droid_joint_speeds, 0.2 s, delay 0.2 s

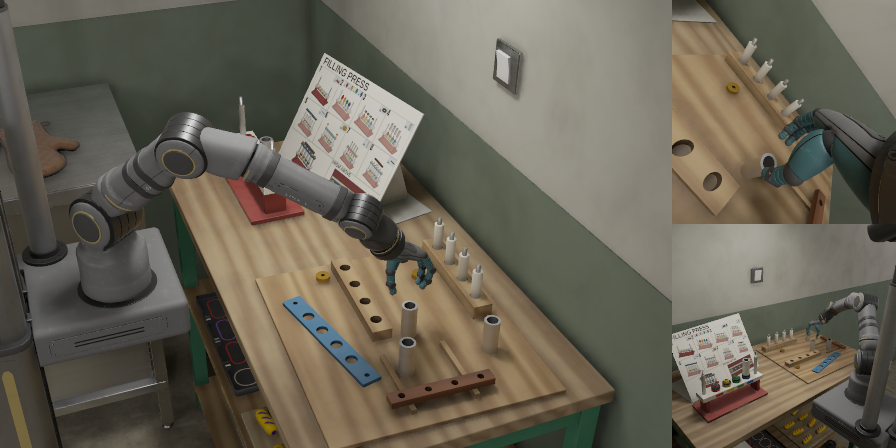R joints 49 40 21 81 19 34 -55, 560 -238 119, 0 0 -100, 100 9 0, 44, tips 12 11 104, 18 67 105, 3 68 105. Torso joints 581. Base. Camera -32 -1404 1085, 30 79 -54, 93 -36 0

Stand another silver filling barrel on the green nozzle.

[0.01, 0.01, 0.00, 0.00, 0.00, 0.00, -0.01, 0.45, 0.000, 0.000, 0.000, 0.000, 0.000, 0.000, 0.000, 0.000, 0.000, 0.000, 0.000, 0.000, 0.00]
